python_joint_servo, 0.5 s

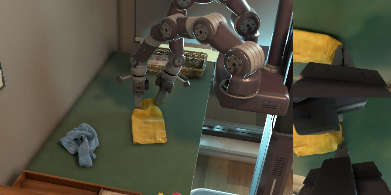R joints -13 39 49 97 -14 -25 11, 391 -91 838, 29 17 -94, 28 -96 -9, 3. L joints -32 65 27 51 -2 36 -131, 481 -64 829, 1 2 -100, 27 -96 -2, 9. Torso joints 803. Base. Camera 127 1312 1744, 19 -83 -53, -97 -24 2
right.servo_j([-0.225, 0.680, 0.849, 1.699, -0.248, -0.428, 0.200])
right.gripper.move(0.003)
left.servo_j([-0.551, 1.143, 0.468, 0.897, -0.036, 0.637, -2.292])
left.gripper.move(0.009)
torso.move(0.803)
base.move(0.000, 0.000, 0.000)

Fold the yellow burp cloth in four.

right.servo_j([-0.346, 0.570, 0.825, 1.774, -0.154, -0.353, 0.217])
right.gripper.move(0.000)
left.servo_j([-0.494, 0.967, 0.539, 1.048, -0.001, 0.605, -2.358])
left.gripper.move(0.005)
